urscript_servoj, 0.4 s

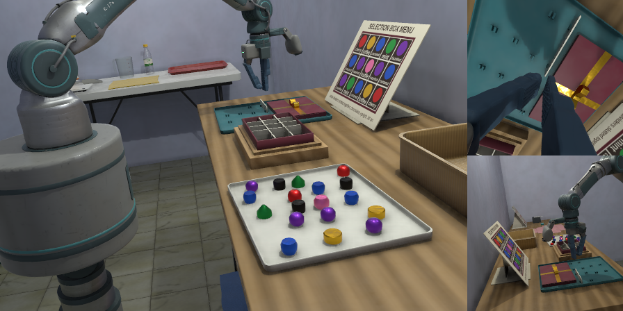R joints -15 52 68 0 60 112, 702 178 95, 0 1 -100, 99 -14 0, 8. Torso joints 157. Base. Camera -7 -1086 376, 39 86 -33, 89 -44 -11
servoj([-0.2563, 0.9149, 1.1800, 0.0082, 1.0396, 1.9602])
rq_move(232)
set_torso([0.157])
set_base([0.000, 0.000, 0.0000])

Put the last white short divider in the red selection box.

servoj([-0.3164, 1.0756, 0.9656, 0.0067, 1.0911, 2.2342])
rq_move(230)
set_base([0.000, 0.000, 0.0002])
